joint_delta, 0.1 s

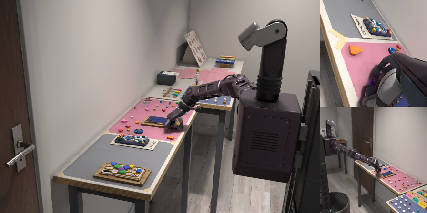R joints 73 80 -100 57 143 -52 -79, 428 -530 827, 0 0 -100, 85 53 0, 19, tips 14 17 90, 14 61 92, 6 36 62, -8 34 55, -18 33 50. Torso joints 623. Base. Camera 102 948 1500, 25 -91 -34, -96 -27 3

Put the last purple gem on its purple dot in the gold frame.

R494498501496506502494501t500500500i500500500m500500500r500500500l500500499
